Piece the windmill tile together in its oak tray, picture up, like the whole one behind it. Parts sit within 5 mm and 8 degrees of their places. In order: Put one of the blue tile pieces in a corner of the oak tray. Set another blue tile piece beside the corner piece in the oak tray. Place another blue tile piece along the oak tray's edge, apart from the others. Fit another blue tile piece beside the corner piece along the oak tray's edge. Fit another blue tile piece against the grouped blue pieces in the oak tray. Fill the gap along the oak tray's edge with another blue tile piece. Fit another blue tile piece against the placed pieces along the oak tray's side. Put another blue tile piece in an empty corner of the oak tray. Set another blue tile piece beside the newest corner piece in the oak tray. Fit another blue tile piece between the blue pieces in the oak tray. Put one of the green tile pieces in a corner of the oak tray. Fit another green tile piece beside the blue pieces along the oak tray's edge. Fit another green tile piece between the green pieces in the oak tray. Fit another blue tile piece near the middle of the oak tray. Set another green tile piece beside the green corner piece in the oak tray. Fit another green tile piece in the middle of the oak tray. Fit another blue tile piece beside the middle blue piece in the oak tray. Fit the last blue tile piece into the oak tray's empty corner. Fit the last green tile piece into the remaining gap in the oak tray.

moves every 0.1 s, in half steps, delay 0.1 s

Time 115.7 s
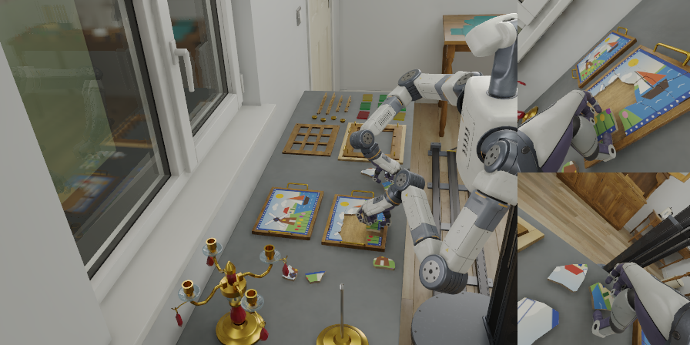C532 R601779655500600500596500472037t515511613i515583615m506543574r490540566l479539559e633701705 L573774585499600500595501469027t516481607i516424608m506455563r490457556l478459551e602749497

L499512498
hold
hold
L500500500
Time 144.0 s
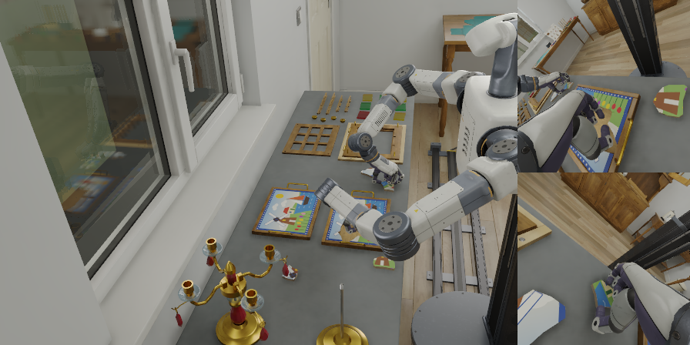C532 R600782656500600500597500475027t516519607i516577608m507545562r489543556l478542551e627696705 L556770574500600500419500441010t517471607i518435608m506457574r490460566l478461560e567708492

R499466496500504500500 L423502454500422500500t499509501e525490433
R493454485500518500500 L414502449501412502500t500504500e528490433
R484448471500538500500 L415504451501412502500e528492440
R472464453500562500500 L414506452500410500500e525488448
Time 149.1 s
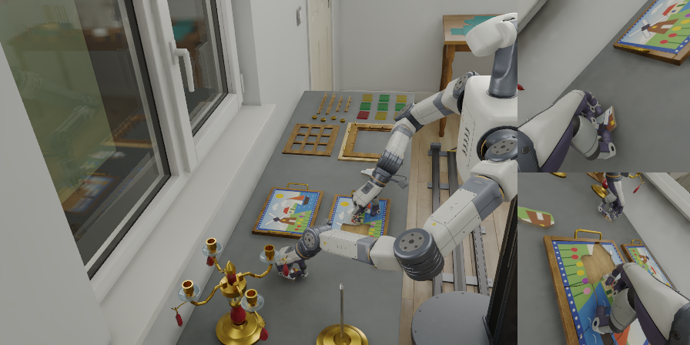C532 R569780602501600499408500460028t515519607i516577608m507545562r489543556l478542551e627728688 L500782542500600500587500451021t517478607i517429608m506457567r490460560l479460554e576708474

hold
Lm500500497l500499498
hold
Lm500499498r499499499
Rt500505498i501493498 L500498500
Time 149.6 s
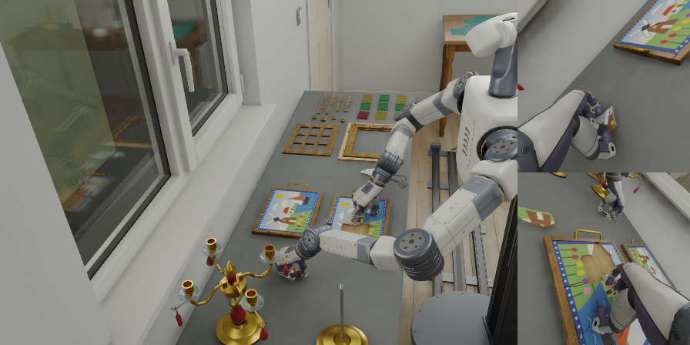C532 R569780602501600499408500460028t515519607i516577608m507545562r489543556l478542551e627728688 L500782542499600500587500451021t517478607i517429608m506456563r490459557l478459552e576708474

Rt500500501i500499500 L500492500
R500498500t499498501i499502504 L500484500m500499500r500499499l500499499
R500492500t499496503i500502505 L500474500
R501484502i500503505 L509470508500508500500
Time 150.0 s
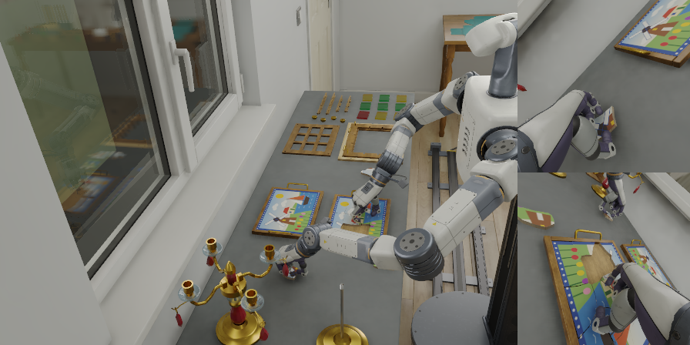C532 R569780602501600499409500460029t515518608i516577610m507545562r489543556l478542551e627728688 L500780542499600500587500451021t517478607i517429608m506455563r490458556l478459551e576707473

R498474501i500504504 L526472525500522500500
R501466517501498502500t500497503i500502500m500499503r500498502l500499502 L552478548502540499500
R509462542500492503500t500497502i499501499m500499506r500498504l500499503 L576478570500556497500
R516470580500484500500m500500507r500498507l501498505 L589476582500566500500
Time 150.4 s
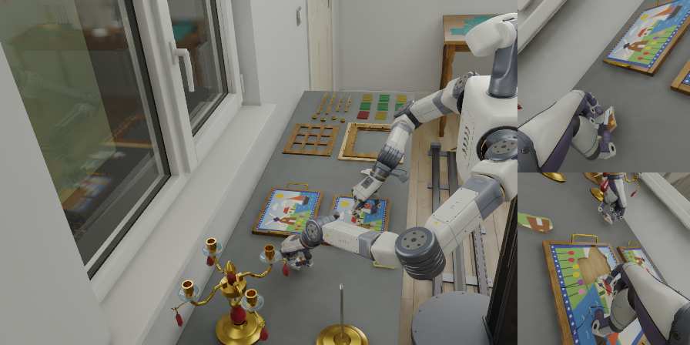C532 R570774604500600500409500459034t515513611i516581614m507544564r490542557l478541552e627726689 L507775549500600500576500435021t517478607i517429608m506455563r490458556l478458551e576705471

R523484616500474500500m500500506l501499503 L593476587500572500500
R528496638500470500500m500500506l501498503 L594484586500572500500
R530502644499468498500r500500502l501499503 L594490586500572500500
R528502635499470498500r500500502 L592498583502568499500
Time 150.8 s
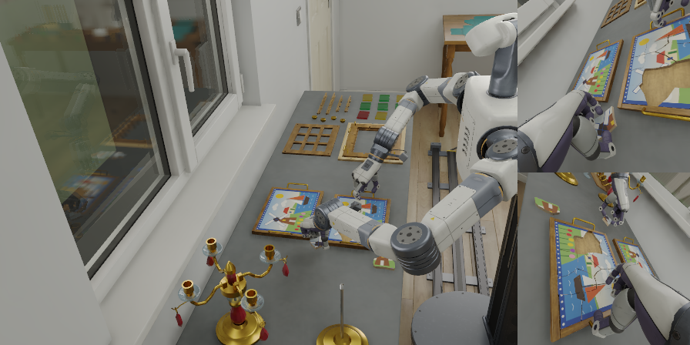C532 R575771629500600500418500443036t515512612i515581613m507544572r490541563l478539557e641708705 L526771567499600500534500406021t517478607i517429608m506455563r490458556l478458551e574703474

R522500624500472500500r500500502e567408531 L582500575500562497500
R523500616500474500500l500500501 L574502568499558498500
R522506614500474500500l500500501 L562506560500550500500
R523512613500474500500 L556512552502544499500e485512548
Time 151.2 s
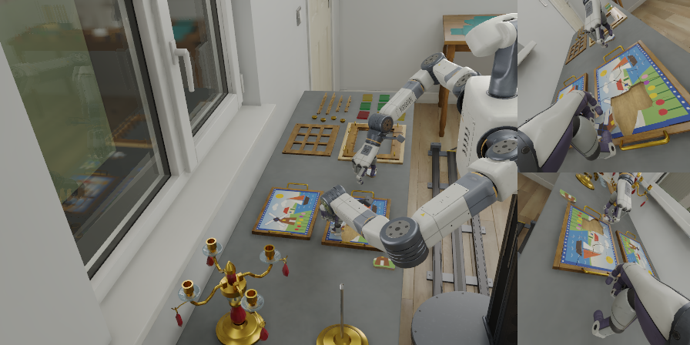C532 R580771654500600500431500428036t515512612i515581613m507544574r490541565l479539559e656689712 L543771582499600500490500400021t517478607i517429608m506455563r490458556l478458551e569706483

R522516609500476500500 L544516541500534500500
R520516600500476500500 L534516532500526500500
R518518581500480500500 L521518519500516500500
R513518557500486500500 L509518508
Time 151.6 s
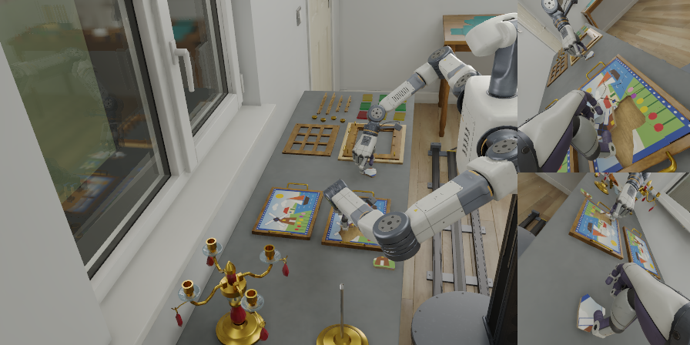C532 R584774677500600500444500417036t515512612i515581613m507544574r490541566l478539559e663684713 L552774590499600500468500405021t517478607i517429608m506455563r490458556l478458551e567709492

R507518533500490500500 L503516500
R503518513
R500516503 L499504498
R500510500
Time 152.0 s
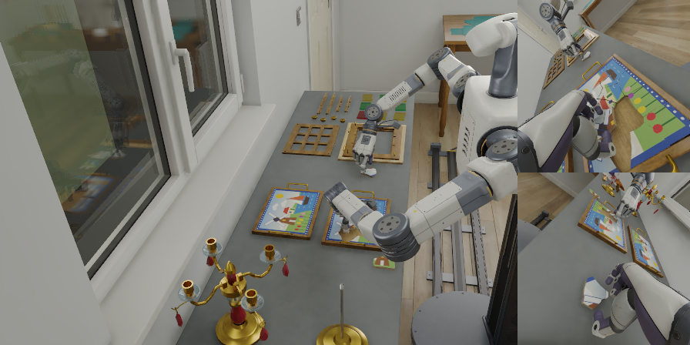C532 R585778683500600499449499414036t515512612i515581613m507544574r490541566l478539559e662685713 L553777591499600500466500406021t517478607i517429608m506455563r490458556l478458551e567711494

hold
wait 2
R500502497 L500502500
R500504497 L500504500
R500510497 L500504500501500502500
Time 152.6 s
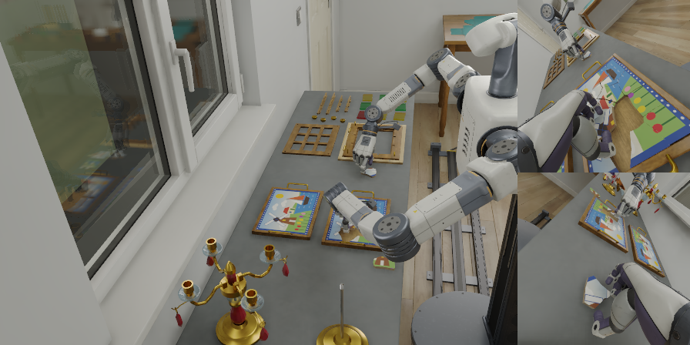C532 R585779683500600500449500414036t515512612i515581613m507544574r490541566l478539559e662685713 L553777590499600500467500406021t517478607i517429608m506455563r490458556l478458551e567711494

R500514500
R500512500
R500508500
hold
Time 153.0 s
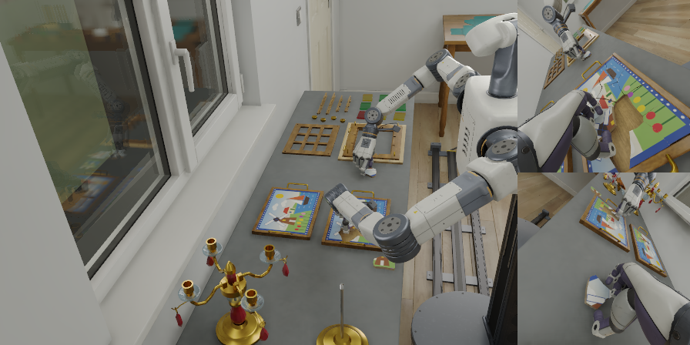C532 R585781683500600500449500414036t515512612i515581613m507544574r490541566l478539559e661687713 L553777590499600501467500406021t517478607i517429608m506455563r490458556l478458551e568711493

hold
hold
R501502502t501505494i501496494
R503504503 L501502502
Ri501496496 L501506502
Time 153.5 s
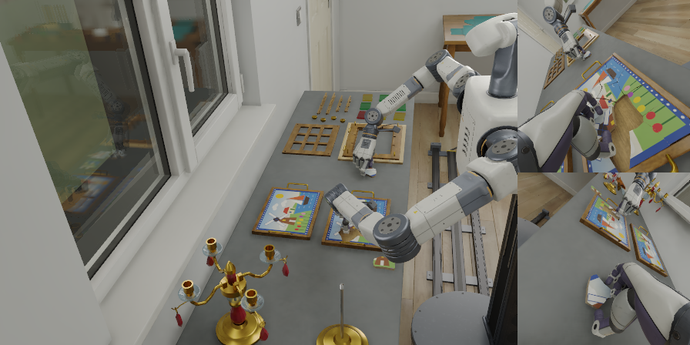C532 R586782683500600500449500414032t515515609i516578610m507544574r490541566l478539559e661687712 L553777590499600501467500406021t517478607i517429608m506455563r490458556l478458551e568711493

Rt501504499i501496499 L501508502
Rt501505500i501495500 L500508500
Rt500502500i500498500 L500506500
Rt500504499i500497499m500500499r500500499l501500499 L498506501
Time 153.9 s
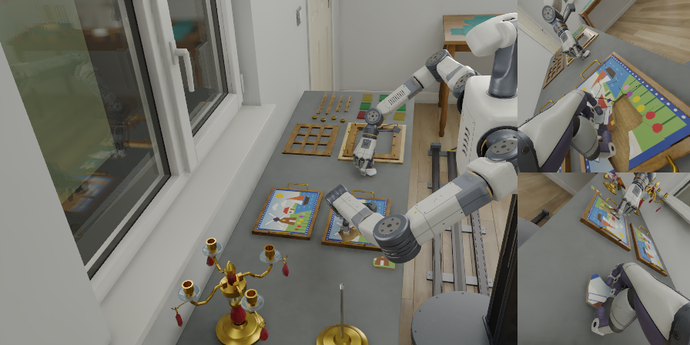C532 R586782683500600500449500414028t516517607i516576608m507544574r490541566l478539559e661687712 L553779591499600501467500406021t517478607i517429608m506455563r490458556l478458551e568712494

Rm500500497r500500498l501501498 L498506504
Rt501505499i501496499r500500497 L499504506500502500500
Rm500500497l500501498 L499502506
hold
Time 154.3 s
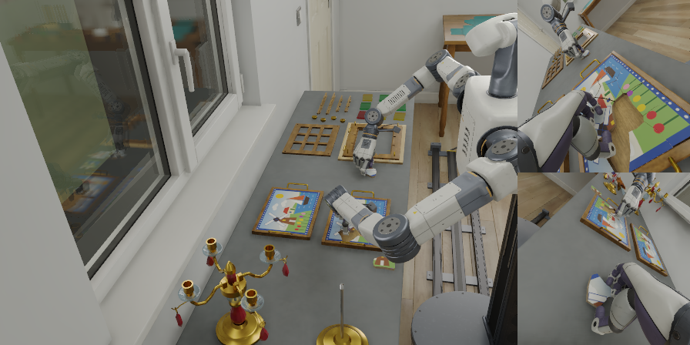C532 R586782683500600500449500414027t516518607i516576608m507544571r490541563l479540557e661687712 L553780591499600501466500406021t517478607i517429608m506455563r490458556l478458551e568713495

Rt500506499i501494499m500500498r500501498l500500498
hold
Rt500508498i501493498m500500498r500501497l500500498
hold
Rt500509498i501491498m500500498r500500498l500501498
hold
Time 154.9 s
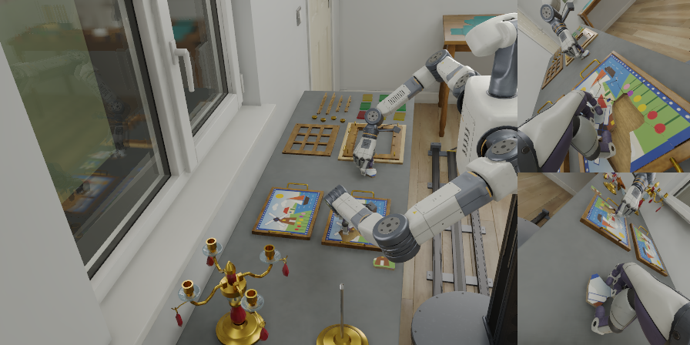C532 R586782683500600500449500414027t516518607i516576608m507544568r490542560l478540554e661687712 L553780592499600501466500406021t517478607i517429608m506455563r490458556l478458551e568713495

Rt500510497i501490497m500500498r500501498
hold
R500498500t501512497i502489497m500501498r500501498l500501499 Lt500494498i501506498
R500494500i502488496m500501498l500501498 Lt500499500i500501500
R500484500 L500496500t500502500i500498500
R500474500 L500492500t498505500i499496500
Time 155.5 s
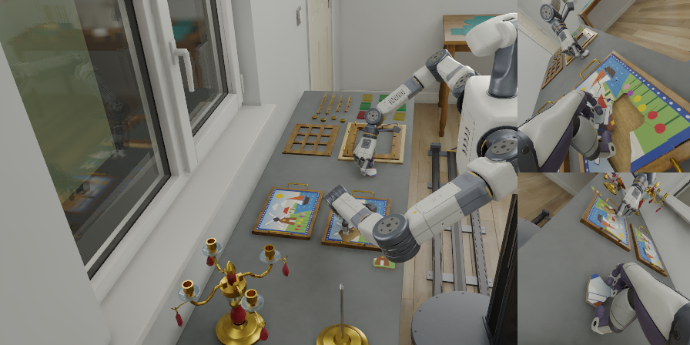C532 R586782683500600500449500414027t516518607i516576608m507545565r490543557l478542552e661687713 L552780592499600501466500406021t517478607i517429608m506455563r490458556l478458551e568713495

R494466487502502499500 L500482500t498509503i498490502m500501503r500501502l500501501
R485464463502506499500 L500474500t499506502m500501506r500503503l501502505
R473464429500514500500 L506468485i499495502r500502506l500501504
R463468398500520500500 L518466462m500500506r500501504l501502504
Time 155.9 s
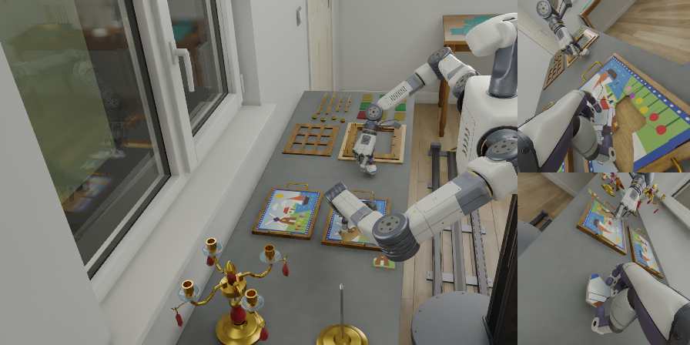C532 R585775680500600500447500415028t516518607i516576608m507545564r490543557l478542551e662684713 L552777592499600501466500406033t515486609i516421610m506456566r490459558l478459552e567711495

R456476378500522500500 L532474429499500498500m500500505r500500503l501501504e517474426
R454488372500524500500 L548488398499502498500m500501505r500500502l501501504e534476402
R456498371500524500500 L558498379r500500502e552480387
R454500372500524500500e419554481 L562502374500502497500r500500502e565480384
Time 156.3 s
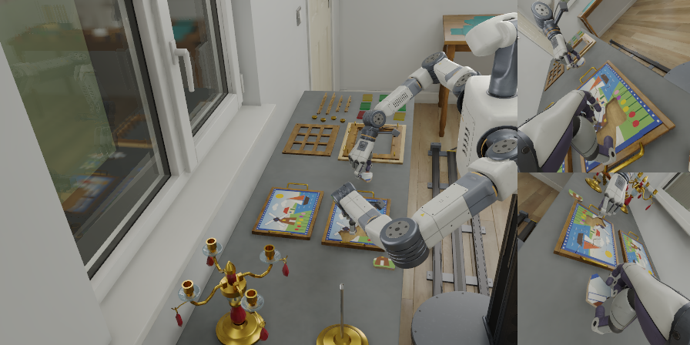C532 R576771656501600501435501424028t516518607i516576608m507545564r490543557l478542551e655689712 L559771578499600500465500406033t516486609i515420611m506456573r490460562l479461558e571706480

R454498375500524500500e412562472 L557506383500502497500r500500502l500500501
R454500375500526500500e407572460 L549516400r500500502
R455502376500526503500 L539526424499502498500
R454506375500526503500 L526530447
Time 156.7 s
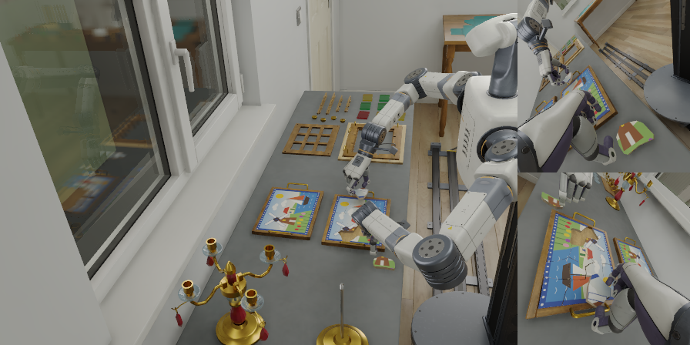C532 R567771630501600501423501436027t516518607i516576608m507545564r490543557l478542551e637703706 L571773554499600501464500407033t516486609i515420611m506457574r490460565l479461559e585702459

R454510375500526500500 L514530470499502498500
R454512375500524500500t501507498i501494499m500500499r500501499 L505526488
R457512382500522500500t500505499e419562398 L500520497
R470508416500516500500t500496502i500499504m500499511r500497510l501497508
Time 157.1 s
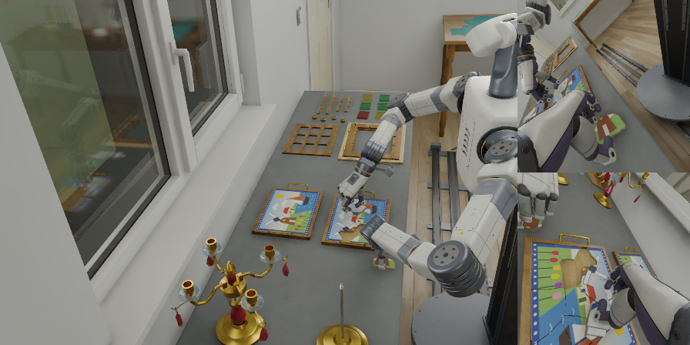C532 R557773603501600500413501451009t517530604i518564604m507545564r490543557l478542551e618720689 L575779547500600500463500407033t516486609i515420611m506457574r490460566l479461559e590703454

R487504462t500498503i499499504r500497510
Rt500500502i499498503l501498507
R501500502i500496501
Rt500505500i501495500
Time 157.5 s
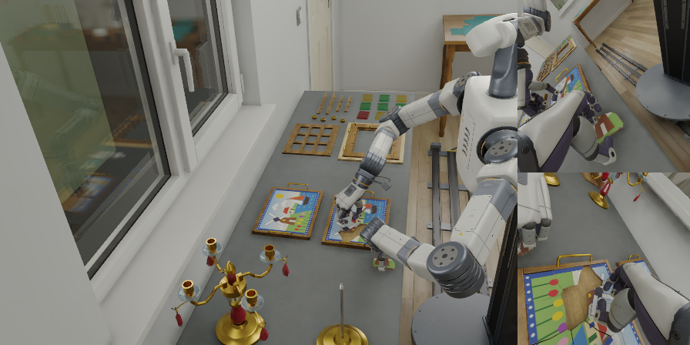C532 R553774592501600501410501457008t517530607i518562608m507544574r490540566l479539559e610725678 L575780547500600500463500407033t516486609i515420611m506457574r490460566l479461559e590703454

Rt500504500i501495500
Ri501494500
Rt500502500i500495500
Rt500502500i500495499
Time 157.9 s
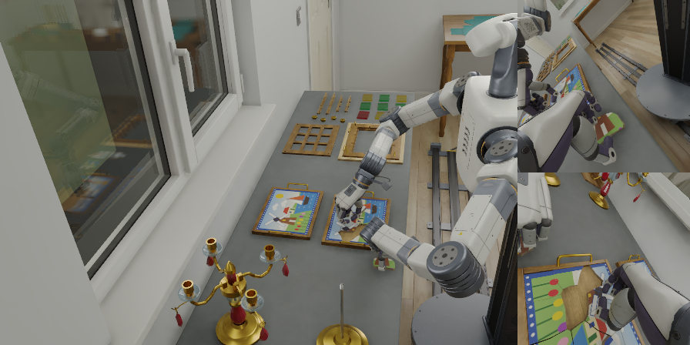C532 R553774592501600500410501457000t517535607i519556608m507544574r490540566l479539560e610725678 L574780547500600500463500407033t516486609i515420611m506457574r490460566l479461559e590703454

Rt500495500i499509499
Rt499483500i497522499
Rt498479502i497522502
Ri497518502
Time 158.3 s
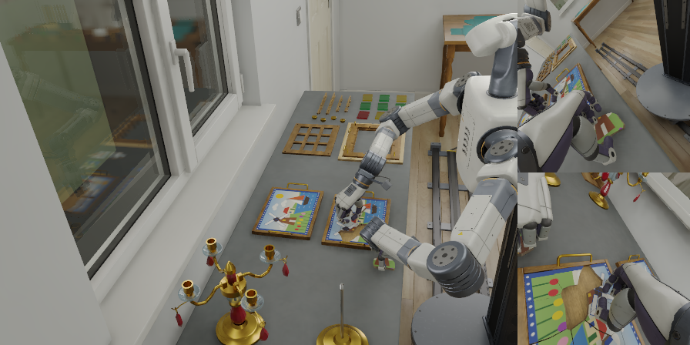C532 R553774592501600500410501457008t517530607i518562608m507544575r490540566l479539560e610725678 L574780547500600500463500407033t516486609i515420611m506457574r490460566l479461559e590703454

Rt499492502
hold
R500498500i500501500
R500494500 L500498500
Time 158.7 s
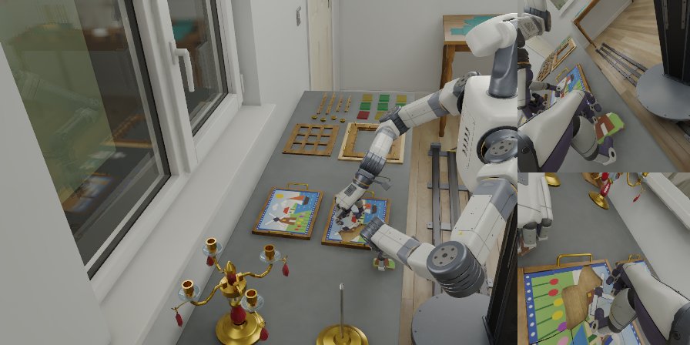C532 R553774592501600500410501457033t516514609i515580610m507544575r490540566l479539560e610725678 L575780547500600500463500407033t516486609i515420611m506457574r490460566l479461559e590703454

R500490500
R500484500 L500500497
R500478500 L500502497
R500474500498500501500 L500504500
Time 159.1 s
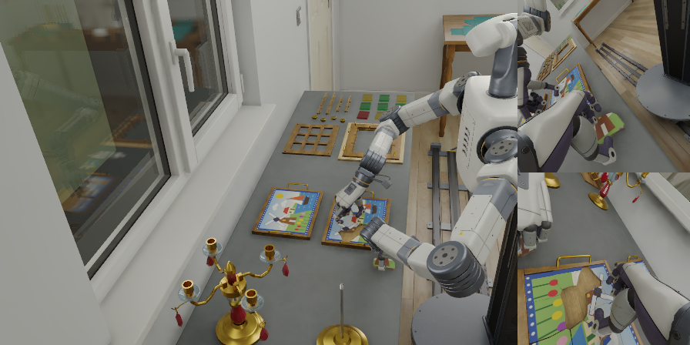C532 R553772592501600500410501457033t516514609i515580610m507544575r490540566l479539560e610725679 L575780547500600500463500407033t516486609i515420611m506457574r490460566l479461559e590703454

R500478500
R500486500
R500492500
hold
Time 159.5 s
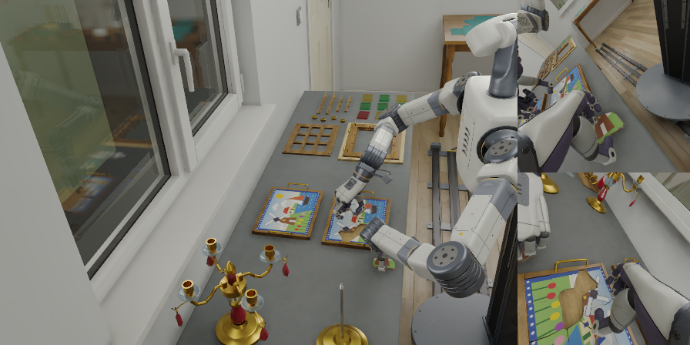C532 R553767592500600500410500457033t516514609i515580610m507544575r490540566l479539560e609723679 L575780547500600500463500407033t516486609i515420611m506457574r490460566l479461559e590703454

hold
hold
R502500506500480500500t499497503i499503505
R505500512500458500500 L500502500
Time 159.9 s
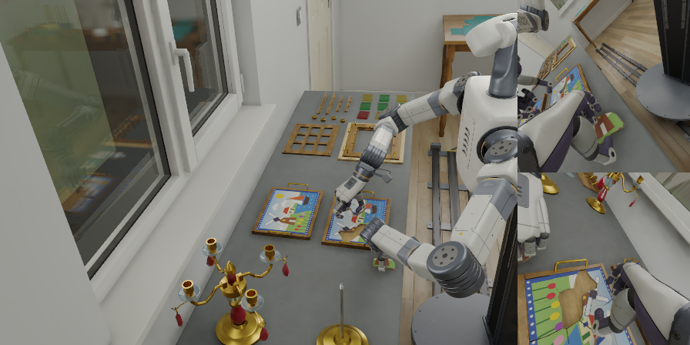C532 R553767592500600500410500456033t516514609i515580610m507544575r490540566l479539560e609723679 L575780547500600500463500407033t516486609i515420611m506457574r490460566l479461559e590703454

R507500521500434500500 L500506500
R510500525500420500500t500499502e494430544 L501510502
R509498526498416501500e488426536 L500510500
R508498525498418501500e487448519 L500508500
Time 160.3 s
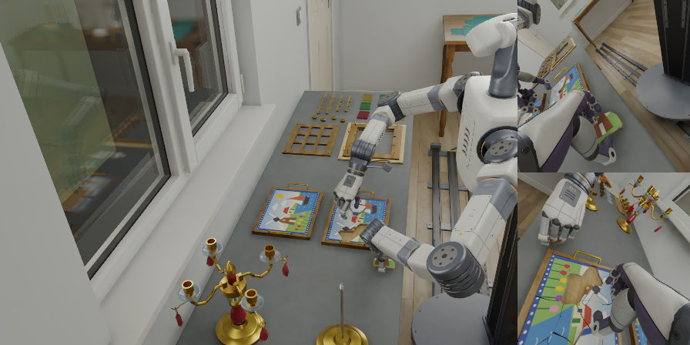C532 R555767596500600501442501419038t515511613i514583615m507544575r490540566l479539560e609714687 L575782547500600500463500407033t516486609i515420611m506457574r490460566l479461559e590704455

R509500524500418500500i501500500e487474503
R510500525499416498500
R510502525499412498500
R510502525500406500500
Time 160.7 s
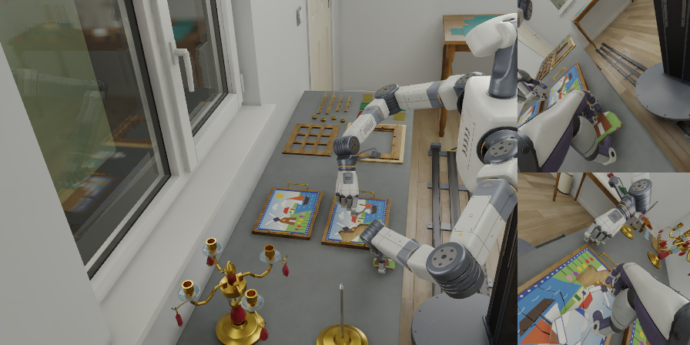C532 R557767602500600500498500400038t515511614i515583615m507544575r490540566l479539560e606707688 L575782547500600500463500407033t516486609i515420611m506457574r490460566l479461559e590704455

R512504527500402500500
R513506528500400500500
R511506530500398500500e452488451
R511508530502398499500e450480448
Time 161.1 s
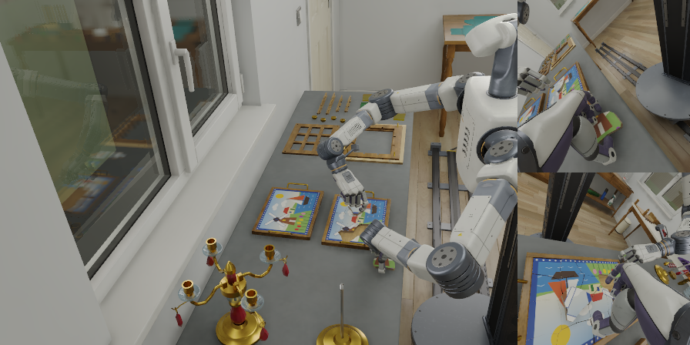C532 R560768608499600499563500422038t515511614i515583615m507544575r490540566l479539560e599707681 L575782547500600500463500407033t516486609i515420611m506457574r490460566l479461559e590704455

R511510530502396499500e454478450
R513512528503398500500e464484457
R511512530501400502500e468484461
R510512528503412500500 L500500500
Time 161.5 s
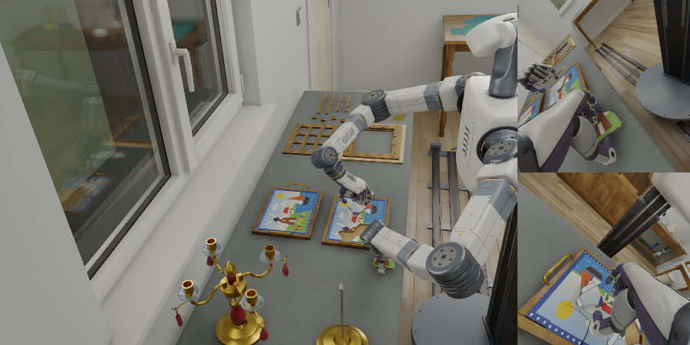C532 R562770613500600499599500485038t515511614i515583615m507544575r490540566l479539560e591704672 L575782547500600500463500407033t516486609i515420611m506457574r490460566l479461559e590704455

R509514524503424500500e481482477
R506514516503444500500e483474483
R503514510500462500500e487480487
R502516506500480500500
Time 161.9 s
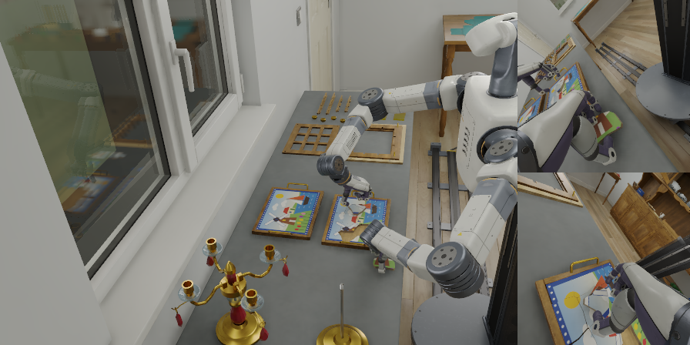C532 R563772618500600500594500533038t515511614i515583615m507544575r490540566l479539560e586700667 L575782547500600500463500407033t516486609i515420611m506457574r490460566l479461559e590704455

R501516502
R500512500
hold
hold
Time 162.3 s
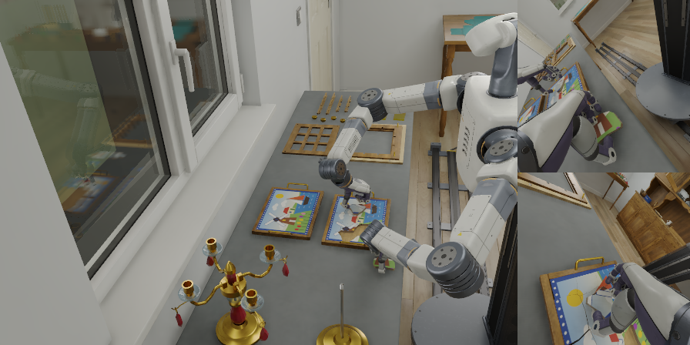C532 R564775618500600500592500538038t515511614i515583615m507544575r490540566l479539560e586699666 L575782547500600500463500407033t516486609i515420611m506457574r490460566l479461559e590704455

hold
R502500499500502500500 Lt501495498i501505497
R500502497500504500500
R500508497
R502512499 Lt500496499i501505500
R500512500 Lt500496499i500505500
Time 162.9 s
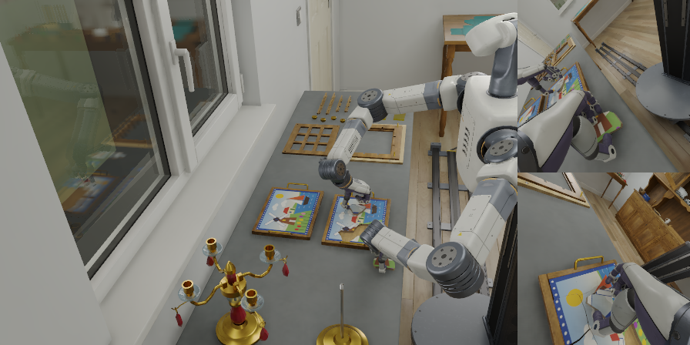C532 R564776618500600500593500537038t515511614i515583615m507544575r490540566l479539560e586700665 L575782547500600500463500407026t517482607i516424608m506457574r490460566l479461559e590704455

R500508500 Li500505500
R500504500 Lt500499499i500503499
Lt500494498i501507497m500500498r500499498l500499498
L500500500t501490498i502510496m500500497r500500497l501500497
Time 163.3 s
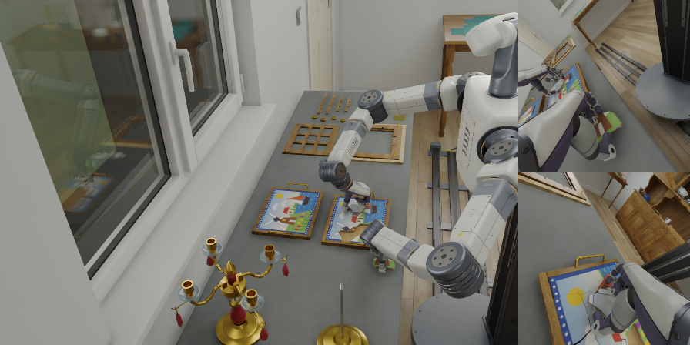C532 R564778618500600500593500537038t515511614i515583615m507544575r490540566l479539560e586701665 L575782547500600500463500407024t517481607i516426608m506457574r490460566l479461559e590704455

Lt500489497i502511495m500500497r500500497l501499497
Lt500488497i502512496m500500497r500500497l501499497
R500502500t501505494i501495493 Lm500500497r500500497
R500504500 Lm500500497r500500497l500500498
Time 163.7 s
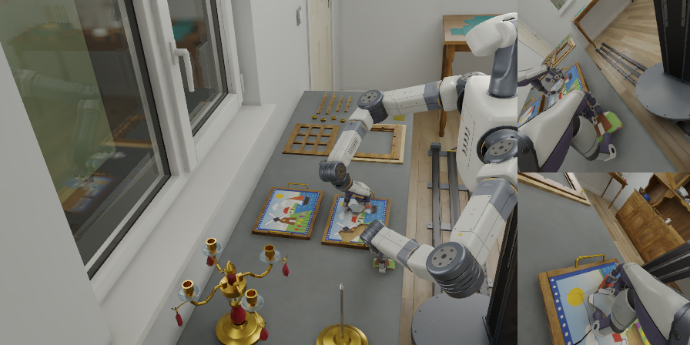C532 R564778618500600500593500537038t515511614i515583615m507544575r490540566l479539560e586701665 L575782547500600500463500407024t517481607i517427608m506457571r490460562l479460556e590704455

R500506500t501504494i501496494 Lm500500497r500500497l500500498
Rt500503497i500496498
Rt500504499i500495500 Li502512495m500500497r500499498l500499498
Rt501505500
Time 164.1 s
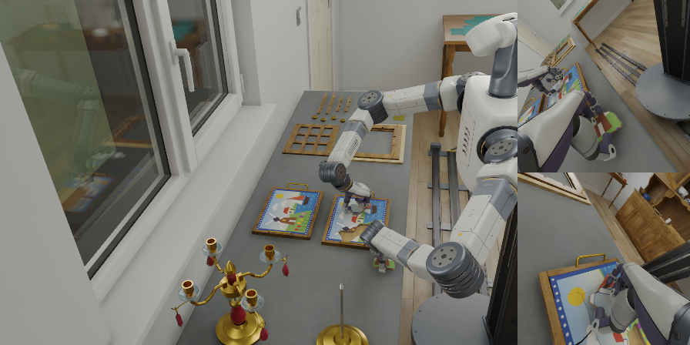C532 R564779618500600500593500537029t516517607i516577607m507544575r490540566l479539560e586702665 L575782547500600500463500407024t516481607i517427608m506457567r490460559l479460553e590704455

Rt500504499i500496499m500500499r500500499l500500499
Rt500509498i501492497m500500497r500500497l500500498 Lm500499498r500499499l500499498
Rt501512497i502489496l501500497
R500500500t500512497i502488496m500500497r500500497
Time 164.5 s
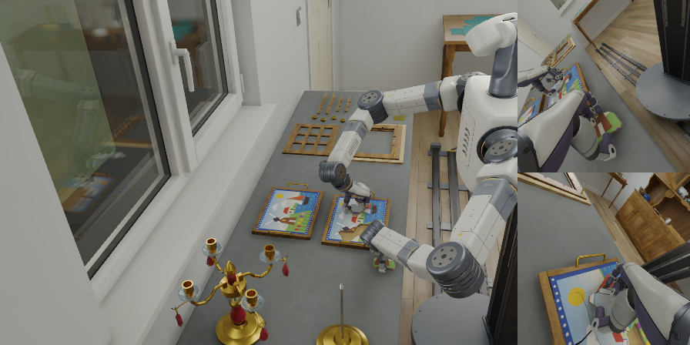C532 R564778618500600500593500537028t516517607i516577608m507544573r490540565l479539559e586702665 L575782547500600500463500407024t516481607i517427608m506456564r490459557l478459552e590704455

Ri502487496m500500497r500500497l501501497 Lm500499499r499499499
Rm500500497r500500497
R500492500m500500497r500500497l500500498
R499484496m500500497r500500497l500500498
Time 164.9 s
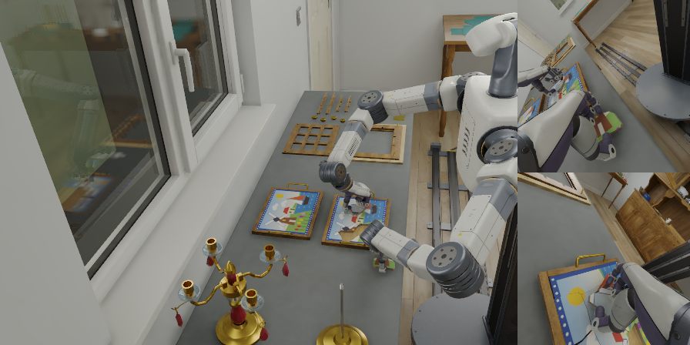C532 R564778618500600500593500537028t516518607i516577608m507544569r490540561l479540555e586701665 L575782547500600500463500407025t516481607i517427608m506455563r490458556l478458551e590704455

R489484470500502500500
R476490439m500500497r500501497l500501498
R464496406502504499500e466506409
R456496384500506500500t500512496m500500497e462508381
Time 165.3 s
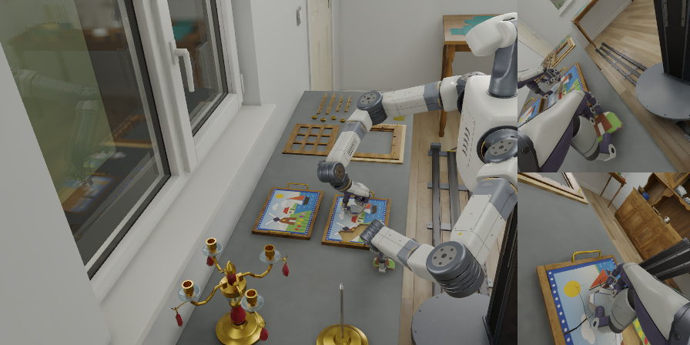C532 R562776612500600500593500536028t516517608i516577608m507544566r490540558l479540553e584701660 L575782547500600500463500407025t516481607i517427608m506455563r490458556l478458550e590704455

R454496385m500501498r500501499l500501499e472506381
R463498401500504500500e484508389
R474502431e494506417
R483504454498502501500r499501499l500501499e497502446
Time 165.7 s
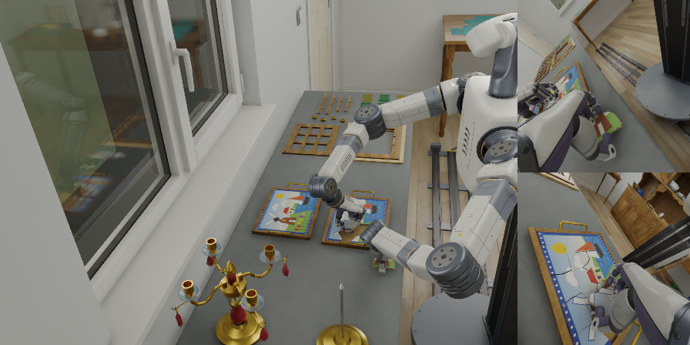C532 R553775589501600500595499532028t517518608i516577608m507545563r490542557l478541551e578703636 L575782547500600500463500407025t516481607i517427608m506455563r490458556l478458550e590704455

R491506479
R498506494
R500506500
R500504500
